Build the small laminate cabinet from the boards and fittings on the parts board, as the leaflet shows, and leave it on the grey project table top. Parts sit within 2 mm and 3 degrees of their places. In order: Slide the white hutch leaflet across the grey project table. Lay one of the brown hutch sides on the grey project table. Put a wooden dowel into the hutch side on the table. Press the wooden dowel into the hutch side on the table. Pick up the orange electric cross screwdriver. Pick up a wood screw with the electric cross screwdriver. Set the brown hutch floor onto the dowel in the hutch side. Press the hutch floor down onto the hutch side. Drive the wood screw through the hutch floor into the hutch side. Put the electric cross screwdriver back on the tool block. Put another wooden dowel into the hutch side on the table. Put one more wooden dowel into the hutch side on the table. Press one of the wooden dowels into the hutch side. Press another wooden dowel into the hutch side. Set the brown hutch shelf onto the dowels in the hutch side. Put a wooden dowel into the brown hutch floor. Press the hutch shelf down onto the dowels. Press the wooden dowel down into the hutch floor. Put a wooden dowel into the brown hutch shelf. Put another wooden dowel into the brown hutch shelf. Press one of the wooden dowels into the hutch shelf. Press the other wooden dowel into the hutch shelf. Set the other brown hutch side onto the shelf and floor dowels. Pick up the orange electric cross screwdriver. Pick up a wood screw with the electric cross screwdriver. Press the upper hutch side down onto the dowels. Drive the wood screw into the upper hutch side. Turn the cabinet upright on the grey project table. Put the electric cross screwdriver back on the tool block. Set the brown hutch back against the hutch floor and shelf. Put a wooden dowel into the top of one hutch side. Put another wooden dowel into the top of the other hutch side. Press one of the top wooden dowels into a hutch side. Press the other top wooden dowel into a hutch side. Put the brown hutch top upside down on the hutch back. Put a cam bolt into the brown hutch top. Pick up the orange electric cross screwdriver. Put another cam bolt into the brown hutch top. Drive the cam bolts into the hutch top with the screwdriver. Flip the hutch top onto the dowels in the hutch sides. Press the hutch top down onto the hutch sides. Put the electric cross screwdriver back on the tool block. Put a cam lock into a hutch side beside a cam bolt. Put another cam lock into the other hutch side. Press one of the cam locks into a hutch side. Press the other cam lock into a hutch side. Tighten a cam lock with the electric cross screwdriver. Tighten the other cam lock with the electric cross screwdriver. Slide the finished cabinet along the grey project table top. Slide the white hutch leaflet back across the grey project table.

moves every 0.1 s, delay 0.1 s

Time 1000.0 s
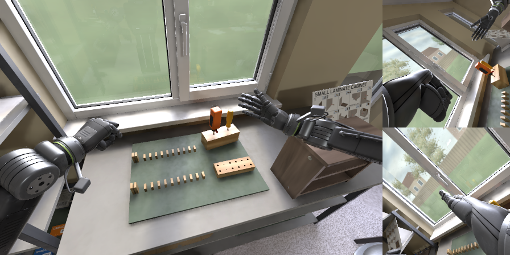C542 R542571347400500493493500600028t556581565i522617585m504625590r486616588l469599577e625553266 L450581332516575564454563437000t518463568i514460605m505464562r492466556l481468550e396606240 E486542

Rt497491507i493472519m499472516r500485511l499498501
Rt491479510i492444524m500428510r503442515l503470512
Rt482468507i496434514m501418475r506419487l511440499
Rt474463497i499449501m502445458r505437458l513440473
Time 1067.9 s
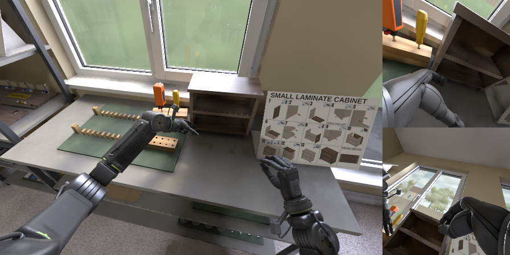C542 R557602323463528589504405532002t513531605i518546606m503545605r489546602l477547591e570627206 L506619378587548489510461409081t512510603i520412604m505413606r492466557l482468553e430604299 E512542

Ll500499498 B500492500
B500480500
B500465500
B500453500
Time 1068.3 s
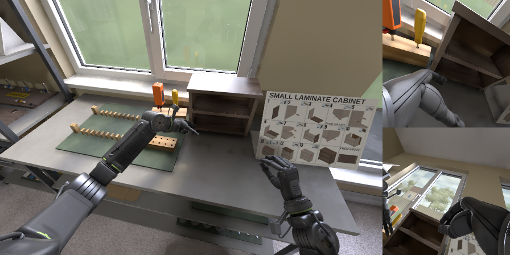C542 R558602323463529589504405532002t513531605i518546606m503545605r489546602l477547591e571627205 L507619378587548489510461409081t513510603i520411604m505410605r492466556l482467550e432604298 E512542

B500443500
R501500498 B499438500
B499437500
B500441500
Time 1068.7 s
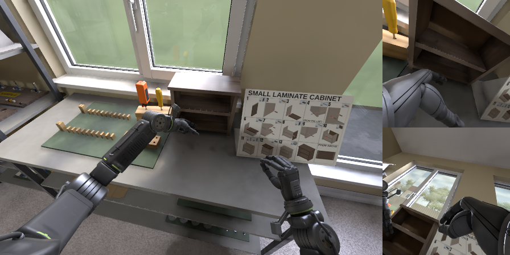C542 R557602323463528589504405532002t513531605i518546606m503545605r489546602l477547591e569627205 L506619378587548489510461409081t513510603i520411604m505410605r492466556l482467550e430604298 E512542

B500448500
B500458500
B500471500
B500486500
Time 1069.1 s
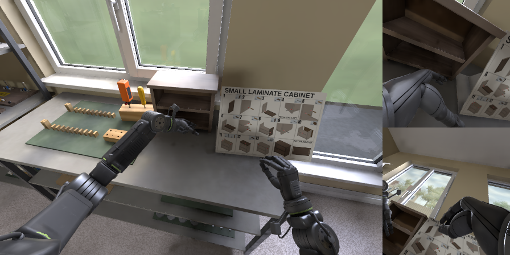C542 R556602323463528589505405532002t513531605i518546606m503545605r489546602l477547591e568627206 L506619378587549489510461409081t513510603i520411604m505410605r492466556l482467550e429604299 E512542

hold
hold
hold
hold
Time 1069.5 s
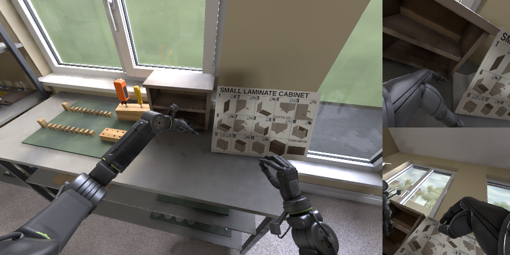C542 R557602323463529589504405532002t513531605i518546606m503545605r489546602l477547591e570627205 L506619378587548489510461409081t513510603i520411604m505410605r492466556l482467550e430604298 E512542

hold
hold
hold
L507501503t500495501i500501500m500502500
